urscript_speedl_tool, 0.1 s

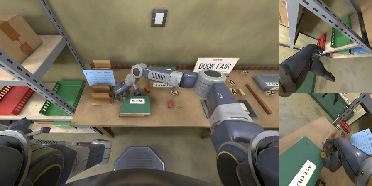R -108 573 347, 0 100 -1, -99 0 -16, 2, tips 10 32 108, 26 55 110, 7 44 70, -9 39 63, -22 40 57. L -542 543 124, -34 94 -6, 51 13 -85, 96, tips 15 12 123, 21 -106 124, 4 -106 125, -13 -107 122, -28 -104 102. Base. Head 0 56. Camera 628, 0 83 56, 100 0 0

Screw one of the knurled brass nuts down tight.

speedl(in_tool([0.000, 0.000, 0.000, 0.00, 0.00, 0.00]), a=5) # right
rq_move(255) # right
set_thumb([0.012, 0.004, 0.000]) # right
set_index([-0.012, 0.006, 0.004]) # right
set_middle([0.000, 0.000, 0.000]) # right
set_ring([0.000, 0.000, 0.000]) # right
set_little([0.000, 0.000, 0.000]) # right
speedl(in_tool([0.000, 0.000, 0.000, 0.00, 0.00, 0.00]), a=5) # left
rq_move(0) # left
set_thumb([0.000, 0.000, 0.000]) # left
set_index([0.000, 0.000, 0.000]) # left
set_middle([0.000, 0.000, 0.000]) # left
set_ring([0.000, 0.000, 0.000]) # left
set_little([0.000, 0.000, 0.000]) # left
set_base([0.000, 0.000, 0.00])
set_head([0.00, 0.00])
